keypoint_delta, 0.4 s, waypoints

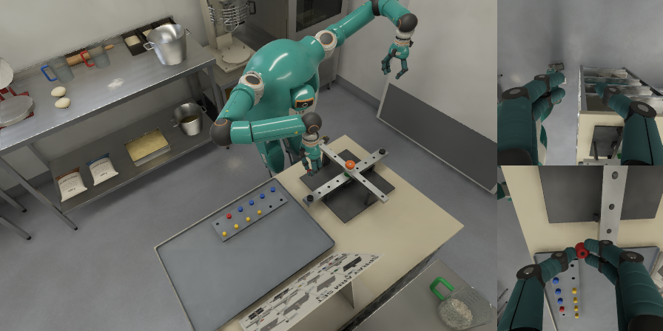R 141 946 754, 2 100 -4, 55 -5 -83, 9, tips 0 -13 145, 12 13 146, -12 14 146. L 580 878 1235, 0 100 -1, 54 -1 -84, 40, tips 0 29 146, 12 -29 146, -12 -28 146. Base. Camera 1099, -8 76 64, 99 10 0

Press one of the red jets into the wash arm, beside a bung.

R638478552508500491497500507t500511496i500490496m500491497 L500500500503500496498500503t500500500i500500500m500499501 B500500500
